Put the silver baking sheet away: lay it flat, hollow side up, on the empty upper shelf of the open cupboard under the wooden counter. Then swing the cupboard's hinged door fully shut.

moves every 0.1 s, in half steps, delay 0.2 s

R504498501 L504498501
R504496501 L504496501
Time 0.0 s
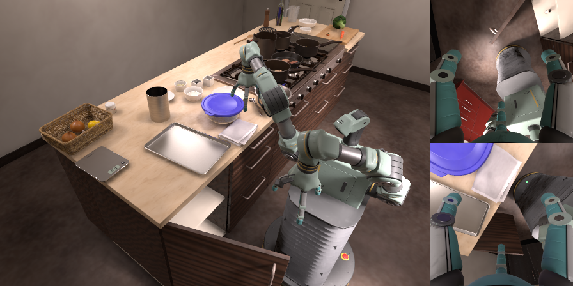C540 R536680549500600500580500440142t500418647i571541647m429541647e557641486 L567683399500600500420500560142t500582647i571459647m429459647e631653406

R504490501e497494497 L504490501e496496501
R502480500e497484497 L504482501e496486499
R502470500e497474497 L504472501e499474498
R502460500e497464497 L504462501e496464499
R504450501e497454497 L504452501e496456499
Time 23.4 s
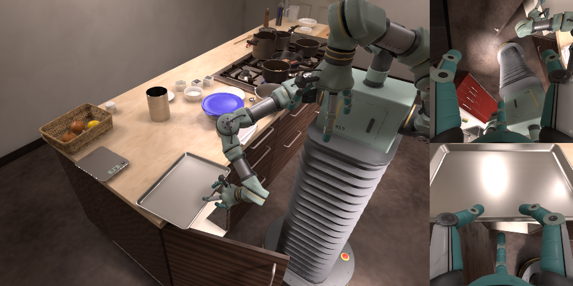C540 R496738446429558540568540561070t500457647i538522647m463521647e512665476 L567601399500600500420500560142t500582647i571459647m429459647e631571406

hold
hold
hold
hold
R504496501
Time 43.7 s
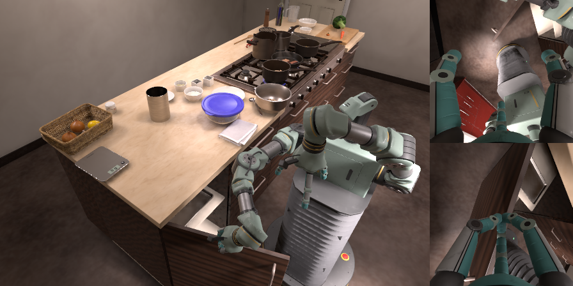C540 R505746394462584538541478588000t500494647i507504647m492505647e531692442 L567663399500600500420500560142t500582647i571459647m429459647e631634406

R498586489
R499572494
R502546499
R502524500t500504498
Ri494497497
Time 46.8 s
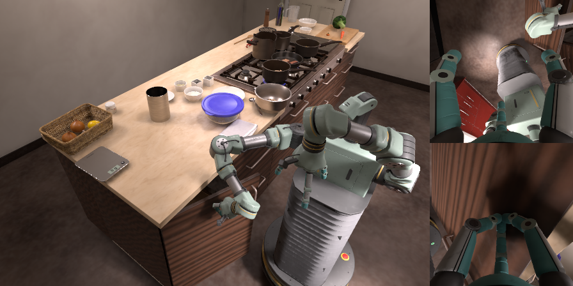C540 R501771458446568551476430568000t500493646i506505647m493504647e506700484 L567663399500600500420500560142t500582647i571459647m429459647e631634406

R468516550516476502500e493522546
R469514544514480501500
R472512541512480503500
R473510535510484502500
R474510533510484502500
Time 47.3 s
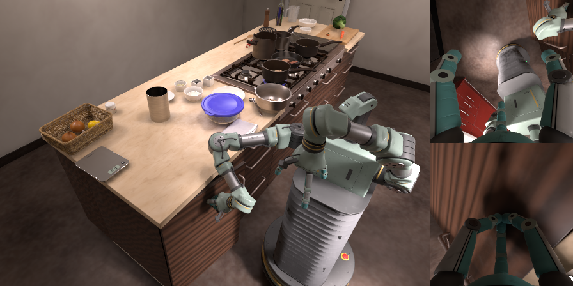C540 R493775469437561548465423553000t500493646i506505647m493504647e504705496 L567663399500600500420500560142t500582647i571459647m429459647e631634406

R475510529508486502500
R477508527508486502500
R480506524506488501500
R483504521506490501500
R489502514
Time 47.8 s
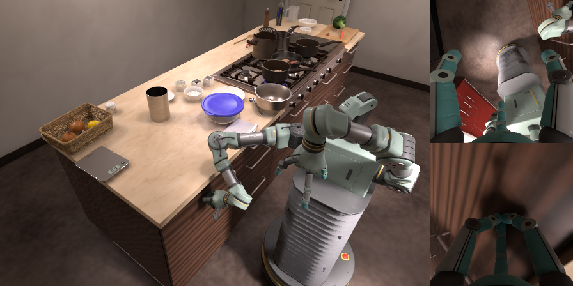C540 R487778474432558545461420545000t500493646i506505647m493504647e503709504 L567663399500600500420500560142t500582647i571459647m429459647e631634406

hold
hold
Ri496500498
L501500502
hold
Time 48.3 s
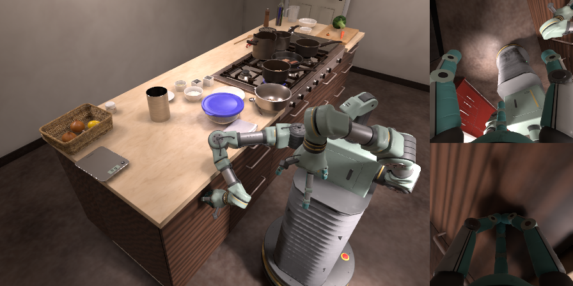C540 R486778475431557544460419543000t500492646i506503646m493503646e503711507 L567663399500600500420500560142t500582647i571459647m429459647e631634406

R504496499t500496501i502504502m499503501
R517492490t500469508i528518509m474517508
R535488475t500440505i553533506m449532505
R553480459t500436500i562538501m441536501
R563474449t500455494i558536492m445535492
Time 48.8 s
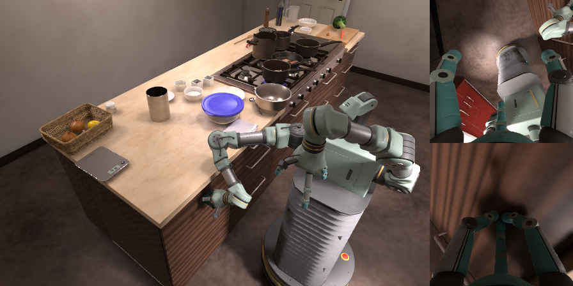C540 R488778474431557544460419543040t500464654i521511652m477511652e503709504 L567664399500600500420500560142t500582647i571459647m429459647e631634406

R573472443t500474492i544528482m462523486
R578472440t500489495i514508493m488507494
R577472442t500495498i498498501m501499500
R570474449i495496503
R557478458t500501500m504497502
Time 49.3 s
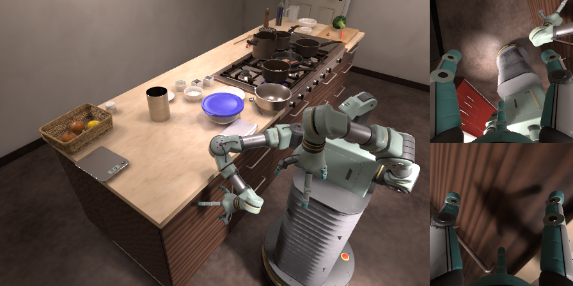C540 R501774463430557544460419543142t500416646i575545646m425544644e506701483 L567664399500600500420500560142t500582647i571459647m429459647e631634406

R542484471t500502500i502501498 L503498503
Ri503501497
R512494494t500501500i503501497
Rt500501500i503501497
Ri504502497
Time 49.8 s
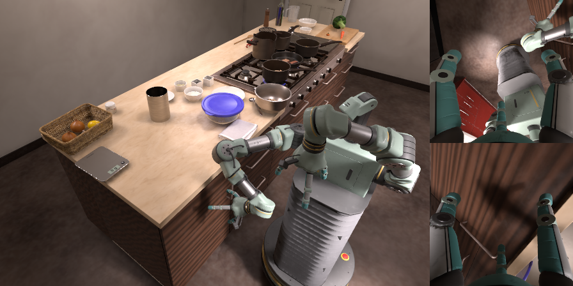C540 R509771458431557544461419543142t500417646i569540649m429541646e510697473 L567663399500600500420500560142t500582647i571459647m429459647e631634406

Ri504502496
hold
Ri502501497
R502496499
hold
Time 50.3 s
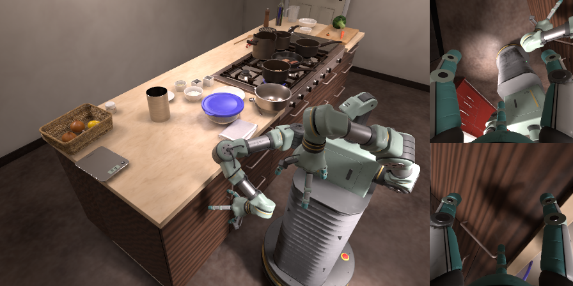C540 R509771458431557544461419543142t500418646i570541647m429541646e510697473 L567663399500600500420500560142t500582647i571459647m429459647e631634406

hold
hold
hold
hold
hold
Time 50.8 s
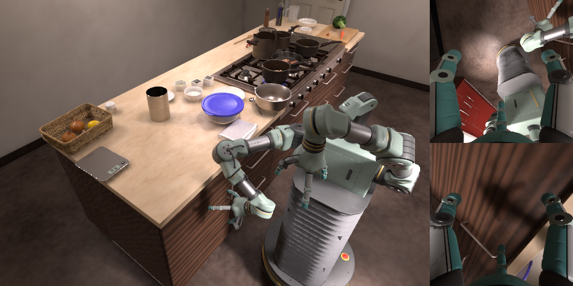C540 R509771458431557544461419543142t500418646i571541647m429541646e510697472 L567663399500600500420500560142t500582647i571459647m429459647e631634406

hold
hold
hold
hold
hold
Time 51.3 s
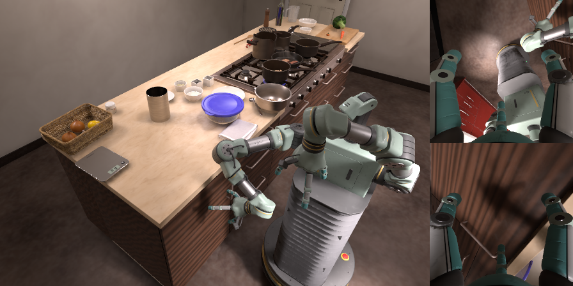C540 R509771458431557544461419543142t500418646i571541647m429541646e510697472 L567663399500600500420500560142t500582647i571459647m429459647e631634406

done
